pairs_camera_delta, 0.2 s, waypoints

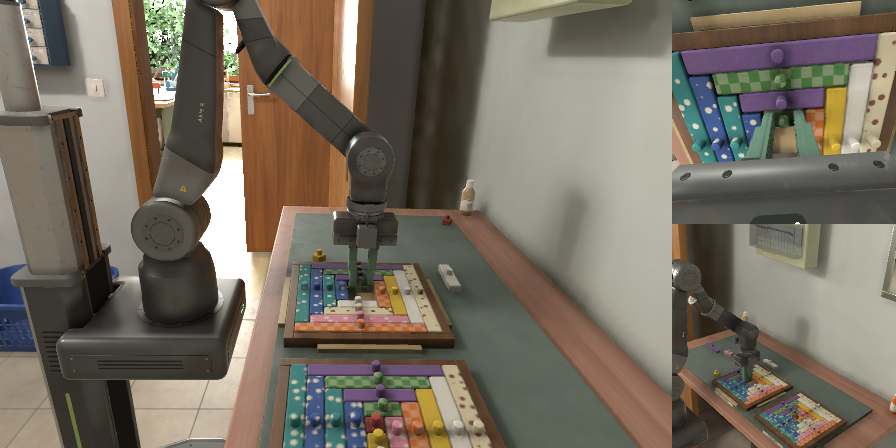R 47 97 799, -4 93 36, 100 2 5, 21. Base. Camera 427, 4 -93 -36

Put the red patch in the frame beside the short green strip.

position x=+0 y=-4 z=-2
